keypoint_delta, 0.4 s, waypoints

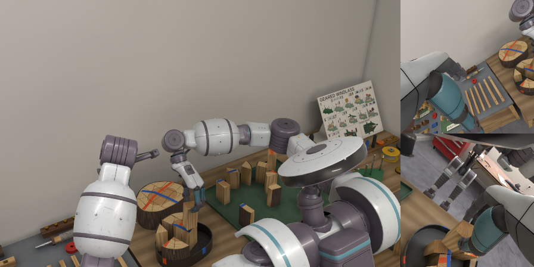R -44 1136 1362, -7 99 -11, 59 -4 -80, 37, tips 22 28 153, 30 85 155, 6 86 155. L -253 853 1063, 0 100 0, 52 0 -85, 119, tips 21 14 152, 30 -130 154, 6 -130 154. Base. Camera 1368, -1 52 86, 100 1 0

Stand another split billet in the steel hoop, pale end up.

R473511465493496472505502528t502518496i499489497m499494498 L500499499500501501500501501 B500500500
